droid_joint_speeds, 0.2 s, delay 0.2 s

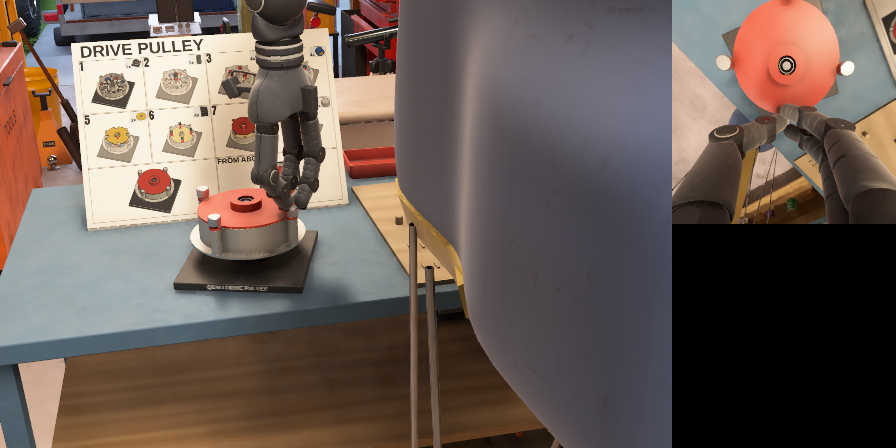R joints 118 -12 -133 112 -36 10 -105, 547 180 119, 0 -1 -100, 68 -73 1, 0, tips 0 -7 175, 15 4 176, -15 10 178. Torso joints 851. Camera -428 410 534, 87 -26 -42, -30 -95 -2

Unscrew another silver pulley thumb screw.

[0.17, -0.17, -0.18, 0.03, 0.32, 0.03, -1.85, 1.00, 0.000, 0.000, 0.000, 0.000, 0.000, 0.000, 0.000, 0.000, 0.000, 0.000]
